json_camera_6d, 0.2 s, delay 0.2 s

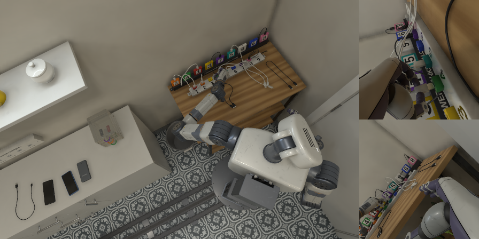R 668 -7 1413, -91 -34 22, 39 -89 23, 96, tips 15 -12 123, 21 106 124, 4 106 125, -13 107 122, -28 104 102. L 254 -320 1528, -37 -56 74, -85 53 -3, 4, tips 18 -33 106, 18 -60 108, 6 -45 64, -10 -43 58, -21 -41 52. Base. Camera 2256, -13 -31 -94
{"right": {"position": [0.668, -0.007, 1.413], "rotation": [-0.119, -0.294, -0.948, 0.391, -0.892, 0.227], "gripper": 0.096, "thumb": [0.015, -0.012, 0.123], "index": [0.021, 0.106, 0.124], "middle": [0.004, 0.106, 0.125], "ring": [-0.013, 0.107, 0.122], "little": [-0.028, 0.104, 0.102]}, "left": {"position": [0.254, -0.320, 1.528], "rotation": [0.373, 0.637, 0.674, -0.850, 0.526, -0.027], "gripper": 0.004, "thumb": [0.018, -0.033, 0.106], "index": [0.018, -0.060, 0.108], "middle": [0.006, -0.045, 0.064], "ring": [-0.010, -0.043, 0.058], "little": [-0.021, -0.041, 0.052]}, "base": [0.000, 0.000, 0.000]}

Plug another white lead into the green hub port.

{"right": {"position": [0.668, -0.007, 1.413], "rotation": [-0.119, -0.294, -0.948, 0.391, -0.892, 0.227], "gripper": 0.096, "thumb": [0.015, -0.012, 0.123], "index": [0.021, 0.106, 0.124], "middle": [0.004, 0.106, 0.125], "ring": [-0.013, 0.107, 0.122], "little": [-0.028, 0.104, 0.102]}, "left": {"position": [0.254, -0.319, 1.529], "rotation": [0.376, 0.639, 0.671, -0.850, 0.527, -0.025], "gripper": 0.000, "thumb": [0.018, -0.035, 0.104], "index": [0.019, -0.055, 0.105], "middle": [0.006, -0.045, 0.064], "ring": [-0.010, -0.043, 0.057], "little": [-0.021, -0.041, 0.051]}, "base": [0.000, 0.000, 0.000]}
